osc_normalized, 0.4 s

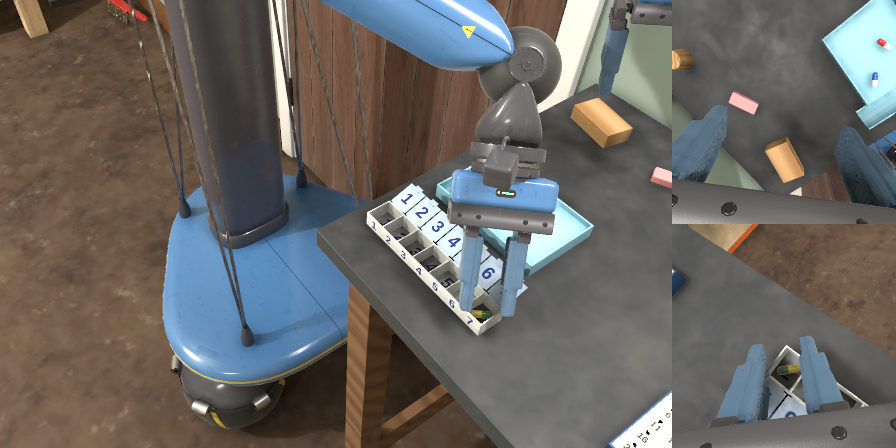R 582 -74 40, 46 -45 -76, -70 -72 0, 29. L 534 193 156, 12 -3 -99, -75 -65 -7, 94. Camera 800 -410 568, -54 38 -75, 58 82 0

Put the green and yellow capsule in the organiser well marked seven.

[-0.004, 0.004, 0.033, 0.000, 0.000, 0.000, 0.38, 0.000, 0.000, 0.000, 0.000, 0.000, 0.000, -1.00]
